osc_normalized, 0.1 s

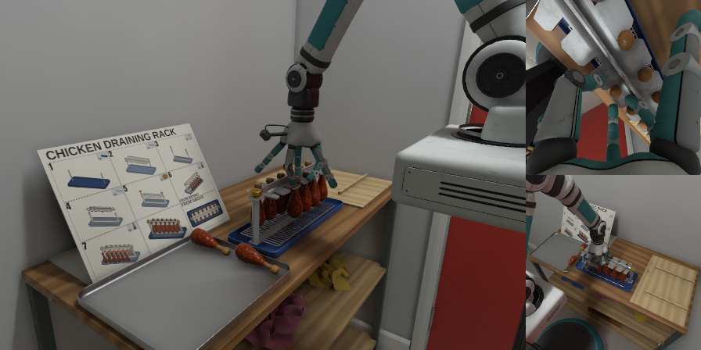R 486 -56 933, 0 0 -100, 5 -100 0, 42, tips 0 -30 147, 108 -35 134, 16 23 146, -17 24 147, -112 -36 130. Base. Camera 0 747 1234, 57 -76 -30, -79 -61 2

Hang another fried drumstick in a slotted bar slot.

[-0.009, 0.026, 0.050, -0.003, -0.006, 0.055, 0.42, 0.000, 0.000, 0.000, 0.006, -0.002, -0.008, 0.000, 0.000, 0.000, 0.000, 0.000, 0.000, 0.000, 0.000, 0.000, 0.000, 0.000, 0.000]
